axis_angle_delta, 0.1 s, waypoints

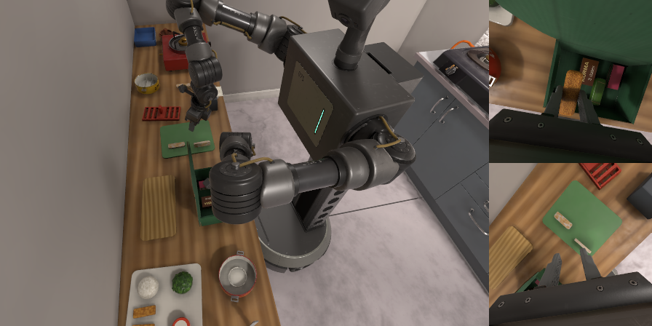R 452 -247 182, 23 -21 -95, -67 -74 0, 36. L 426 67 106, 24 -3 -97, -13 -99 0, 29. Base. Camera 528 484 931, -22 -53 -82, -94 33 4

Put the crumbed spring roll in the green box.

right position: 0.0 0.1 0.0; rotation: 0.39 0.30 0.87 0.2
left position: 0.0 0.2 0.0; rotation: -0.38 0.86 -0.35 0.2; gripper: 2.8
base: 0.0 0.0 0.0
